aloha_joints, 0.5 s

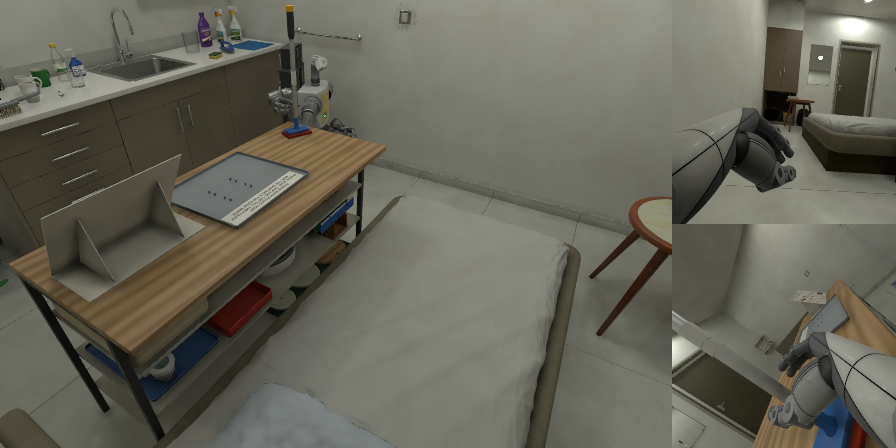R joints 13 77 85 86 28 -77 76, 185 -952 960, 94 -35 3, -35 -94 3, 54, tips 13 16 134, 25 86 135, 7 86 135, -11 44 71. L joints -18 32 -59 137 -45 -30 88, 319 -4 386, 30 -75 -59, -88 1 -47, 12, tips 16 -37 134, 25 -65 135, 7 -65 135, -11 -43 71. Torso joints 208. Base. Camera 803 -2805 1630, -17 80 -58, 98 21 0
[-0.316, 0.555, -1.034, 2.389, -0.783, -0.522, 1.533, 0.12, 0.016, -0.037, 0.134, 0.025, -0.065, 0.135, 0.007, -0.065, 0.135, -0.011, -0.043, 0.071, 0.225, 1.348, 1.485, 1.503, 0.494, -1.341, 1.321, 0.52, 0.013, 0.016, 0.134, 0.025, 0.086, 0.135, 0.007, 0.086, 0.135, -0.011, 0.044, 0.071, 0.208, 0.000, 0.000, 0.000]

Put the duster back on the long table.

[-0.316, 0.555, -1.034, 2.389, -0.783, -0.523, 1.533, 0.12, 0.016, -0.037, 0.134, 0.025, -0.065, 0.135, 0.007, -0.065, 0.135, -0.011, -0.043, 0.071, 0.187, 1.400, 1.681, 1.552, 0.519, -1.510, 1.227, 0.51, 0.013, 0.016, 0.134, 0.025, 0.086, 0.135, 0.007, 0.086, 0.135, -0.011, 0.044, 0.071, 0.208, 0.000, 0.000, 0.000]
